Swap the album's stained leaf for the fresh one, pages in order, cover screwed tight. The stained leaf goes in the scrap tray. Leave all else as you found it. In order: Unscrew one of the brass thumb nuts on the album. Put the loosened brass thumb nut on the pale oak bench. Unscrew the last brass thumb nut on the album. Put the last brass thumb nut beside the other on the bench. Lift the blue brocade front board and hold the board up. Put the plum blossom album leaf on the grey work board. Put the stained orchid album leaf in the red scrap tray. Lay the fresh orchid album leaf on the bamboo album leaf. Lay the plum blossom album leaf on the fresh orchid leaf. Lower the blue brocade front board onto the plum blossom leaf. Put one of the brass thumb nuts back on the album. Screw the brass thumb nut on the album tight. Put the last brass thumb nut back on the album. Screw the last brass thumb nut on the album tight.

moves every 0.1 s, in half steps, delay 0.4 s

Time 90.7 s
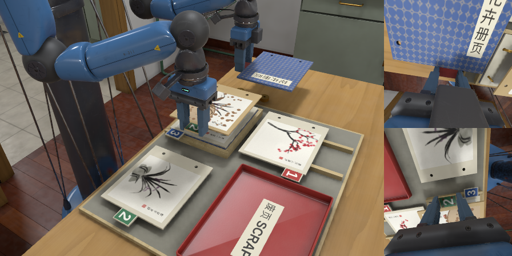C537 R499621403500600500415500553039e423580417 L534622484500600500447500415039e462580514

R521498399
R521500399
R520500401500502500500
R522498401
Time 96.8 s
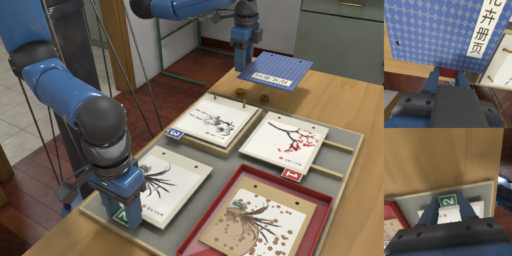C537 R464636357500600500416500554045e413580419 L534622484500600500447500415039e462580514

R500500500500500500460
hold
R500500500500500500490
R500500500500500500490
R500500500500500500490
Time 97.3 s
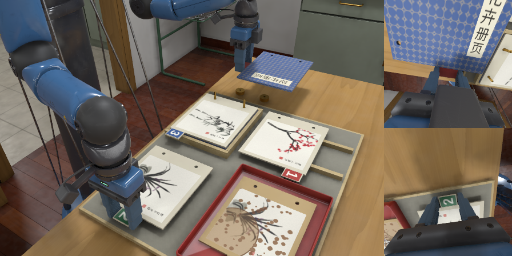C537 R464636357500600500416500554040e413580419 L534622484500600500447500415039e462580514

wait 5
R498486499
R500468500
R504446508
R512436519
R528456547
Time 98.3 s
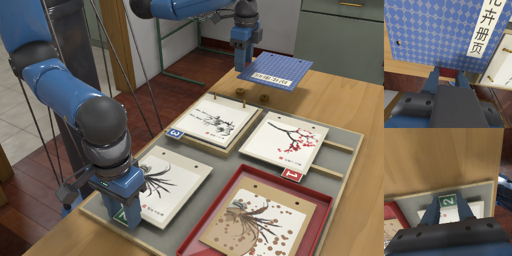C537 R464636357500600500416500554039e413580419 L534622484500600500447500415039e462580514

R543484574
R551498587
R552500590
R552502590
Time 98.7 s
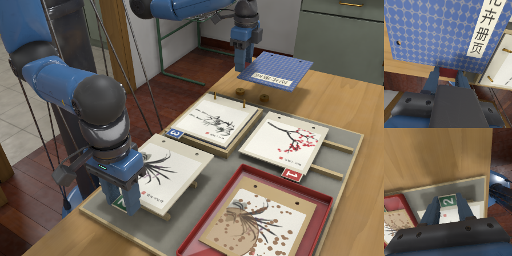C537 R466624360500600500416500554039e413580419 L534622484500600500447500415039e462580514

R553502588
R553500588
R553500588
R553500588
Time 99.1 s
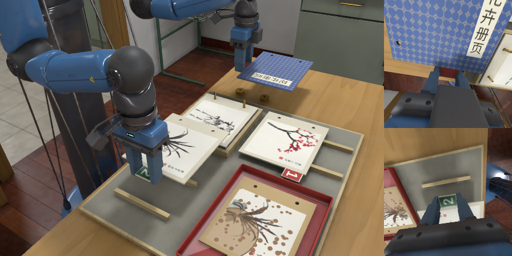C537 R477624379499600500416500554039e411580421 L534622484500600500447500415039e462580514

R552500585
R542502571
R532504552
R517506528
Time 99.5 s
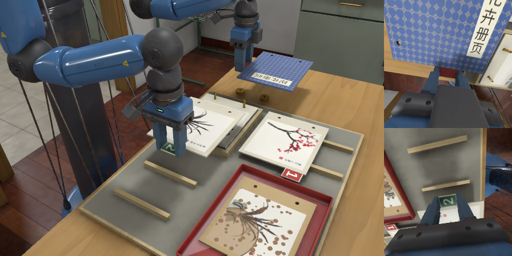C537 R488624398499600499416500554039e413580419 L534622484500600500447500415039e462580514

R507510509
hold
R500502500
hold
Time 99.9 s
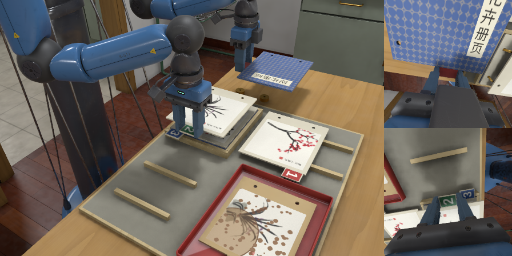C537 R496624412499600500416500554039e418580419 L534622484500600500447500415039e462580514

hold
R500502500
R501508498
R501512498
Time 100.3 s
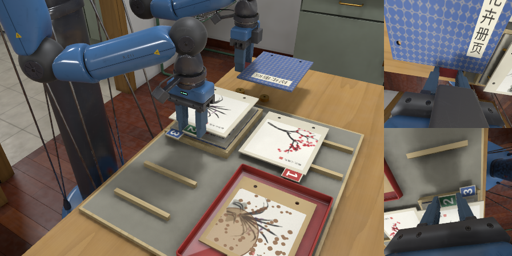C537 R496626412500600500416500554039e418580419 L534622484500600500447500415039e462580514

R500512500
R497510501
R500510500
R500506500
hold
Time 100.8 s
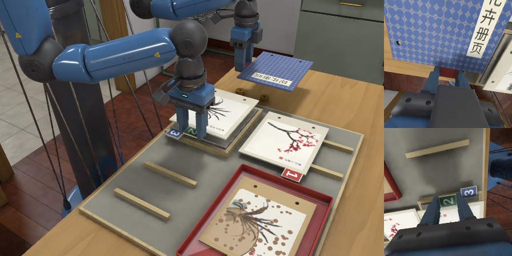C537 R497628412500600500416500554039e418580419 L534622484500600500447500415039e462580514

hold
R500502500
R500506500
R500508500
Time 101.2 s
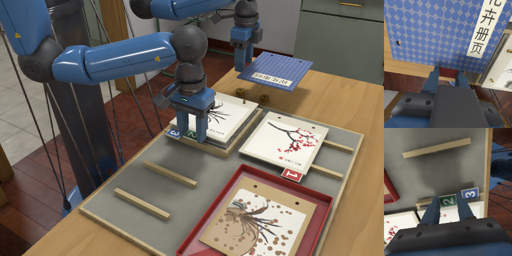C537 R496630412500600500416500554039e417580419 L534622484500600500447500415039e462580514

R500508500
R500506500
R499504502500500500510
R499502502500500500506
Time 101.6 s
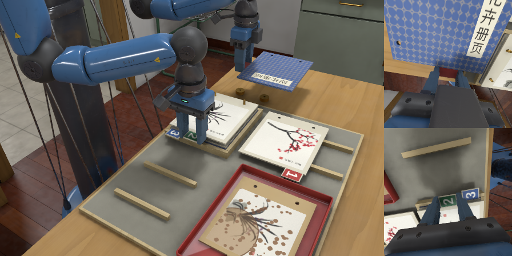C537 R496631412500600500416500554039e417580419 L534622484500600500447500415039e462580514

hold
hold
hold
hold
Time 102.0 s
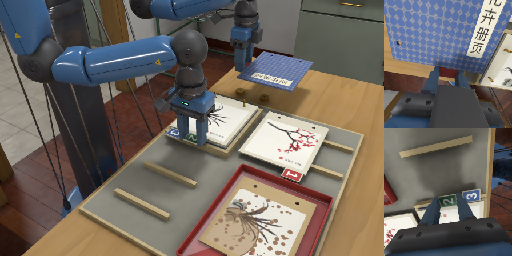C537 R497632412500600500416500554039e417580419 L534622484500600500447500415039e462580514

hold
hold
R501482498
R508468495
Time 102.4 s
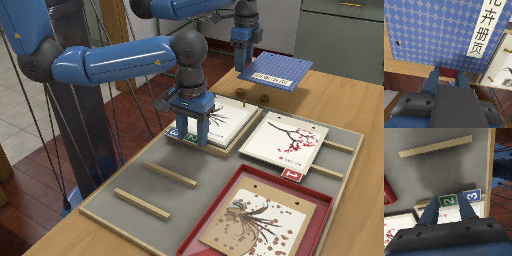C537 R496632412500600500416500554045e417580419 L534622484500600500447500415039e462580514

R540472479
R572486461
R591496451
R594500448
R594500448
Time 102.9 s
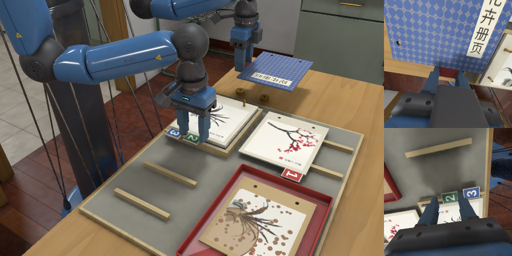C537 R500627410500600500416500554045e422580418 L534622484500600500447500415039e462580514

R594498448
R592498447
R592500449
R591500451499498497500
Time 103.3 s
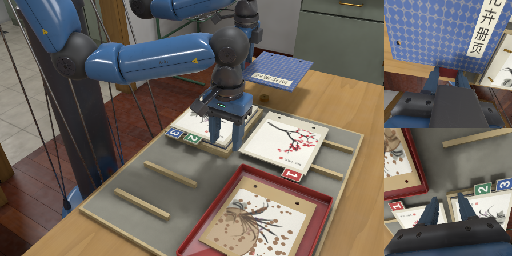C537 R521627399499600501416499554045e443575414 L535622484500600500447500415039e462580514

R586502453
R559512468
R528522487
R508518496
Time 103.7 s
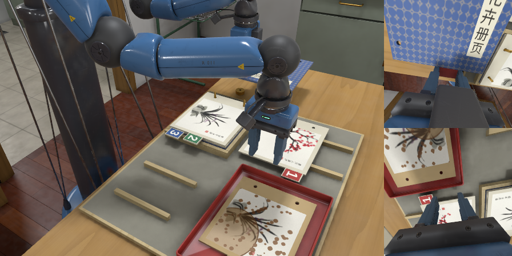C537 R541627388499600500415499553045e464563407 L534622484500600500447500415039e462580514

hold
hold
hold
R500510500
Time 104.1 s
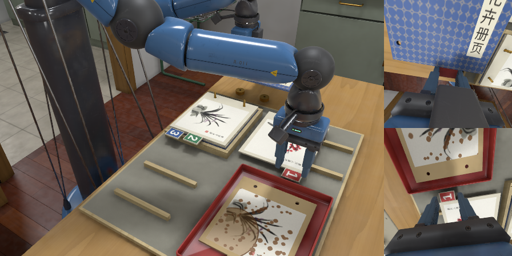C537 R549631383500600500415500553045e474555403 L534622484500600500447500415039e462580514

R501520498
R501522498
R500518500
R500512500
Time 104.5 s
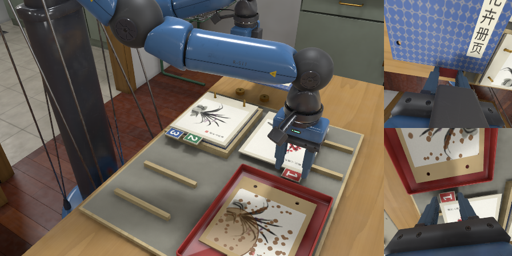C537 R549632383500600500415500553045e474555403 L534622484500600500447500415039e462580514

hold
R500500500
R500500500500500500460
R499500502500500500460
